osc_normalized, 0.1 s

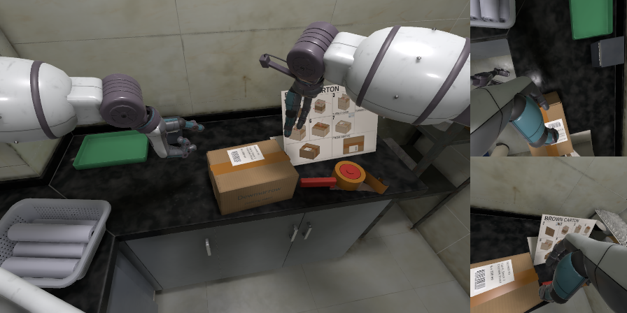R 718 57 281, -20 4 -98, 97 -15 -20, 50, tips 21 23 153, 30 94 155, 5 93 155. L 596 323 250, 75 -50 -43, 33 -28 90, 31, tips 21 -22 153, 22 -93 154, 9 -54 93. Base. Head 20 46. Camera 157 27 701, 65 24 -72, 35 -94 0

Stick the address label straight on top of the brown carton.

[0.000, -0.004, 0.002, 0.000, 0.000, 0.000, 0.16, 0.000, 0.000, 0.000, 0.000, 0.000, 0.000, 0.000, 0.000, 0.000, 0.000, 0.000, 0.000, 0.000, 0.000, 0.000, 0.48, 0.000, 0.000, 0.000, 0.000, 0.000, 0.000, 0.000, 0.000, 0.000, 0.000, 0.000, 0.000, 0.000, 0.000]
